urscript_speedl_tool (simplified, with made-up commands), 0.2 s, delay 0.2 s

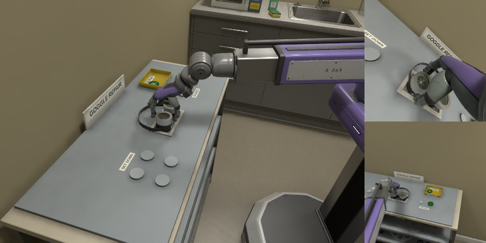R -34 560 775, 1 100 -1, -96 1 28, 64, tips 15 8 122, 23 87 123, 7 88 123, -8 31 78, -18 33 70. Base. Camera 1467, 3 60 80, 100 -5 0

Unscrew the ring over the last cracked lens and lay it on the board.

speedl(in_tool([0.001, 0.001, -0.004, -0.02, 0.03, 1.89]), a=5)
rq_move(79)
set_thumb([0.000, 0.000, 0.000])
set_index([0.000, 0.000, 0.000])
set_middle([0.000, 0.000, 0.000])
set_ring([0.000, 0.000, 0.000])
set_little([0.000, 0.000, 0.000])
set_base([0.000, 0.000, 0.00])
